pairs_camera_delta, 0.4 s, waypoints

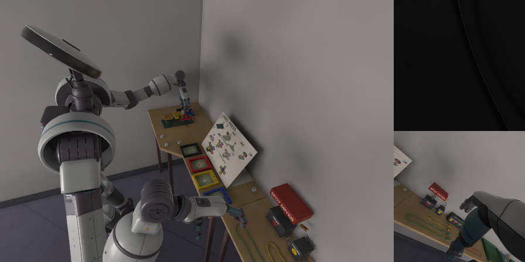R 72 307 636, 31 83 47, 93 -36 2, 119, tips 21 -14 152, 30 130 154, 6 130 155. L -105 -198 1665, -4 78 62, -52 -54 65, 28, tips 24 -33 153, 34 -84 155, 8 -78 153. Base. Camera 1019, 3 -78 -62

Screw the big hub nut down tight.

R: position x=-1 y=+0 z=-1 rotation rx=+0.0 ry=+0.0 rz=+0.0 thumb thumb_x=+0 thumb_y=+0 thumb_z=+0 index index_x=+0 index_y=+0 index_z=+0 middle middle_x=+0 middle_y=+0 middle_z=+0 | L: position x=-3 y=+1 z=-1 rotation rx=+0.1 ry=+0.3 rz=+0.7 grip=+7 thumb thumb_x=+0 thumb_y=+4 thumb_z=+0 index index_x=+0 index_y=-4 index_z=+0 middle middle_x=+0 middle_y=-4 middle_z=+0 | base forward=+0 left=+0 turn_left=+0.0
